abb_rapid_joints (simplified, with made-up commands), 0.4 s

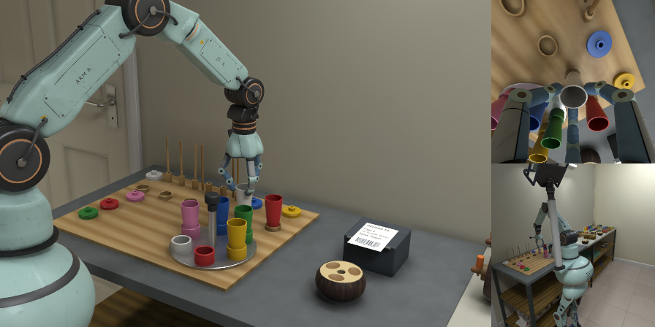R joints 16 41 88 2 46 49, 544 -153 103, 1 0 -100, 41 -91 0, 39, tips 0 -27 146, 24 14 145, -23 13 146. Torso joints 317. Base. Camera -617 -914 683, 79 51 -35, 55 -84 1
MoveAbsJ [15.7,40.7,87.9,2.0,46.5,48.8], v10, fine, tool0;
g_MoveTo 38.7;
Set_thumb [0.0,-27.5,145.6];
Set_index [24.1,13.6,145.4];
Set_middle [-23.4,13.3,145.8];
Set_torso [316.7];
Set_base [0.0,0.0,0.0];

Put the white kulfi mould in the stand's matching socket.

MoveAbsJ [16.5,29.9,92.8,1.9,52.5,48.2], v300, fine, tool0;
g_MoveTo 24.2;
Set_thumb [0.0,-18.4,142.2];
Set_index [12.5,6.8,140.7];
Set_middle [-11.7,6.5,141.0];
Set_base [0.1,0.0,0.0];
